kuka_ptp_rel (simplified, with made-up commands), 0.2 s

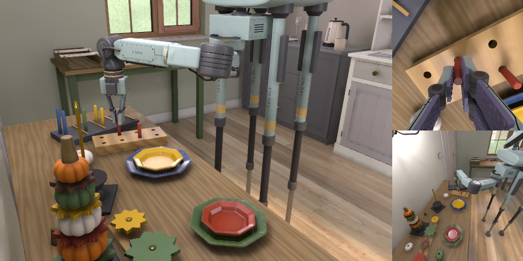R joints -44 101 83 116 77 91 63, 646 -114 97, 0 0 -100, -70 72 0, 9. Torso joints 615. Base. Camera 1159 877 499, -61 -69 -38, -75 66 0

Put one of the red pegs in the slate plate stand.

PTP_REL {A1 1.18, A2 2.28, A3 -3.09, A4 -1.36, A5 -3.34, A6 2.08, A7 -0.69}
GRIP(0.5)
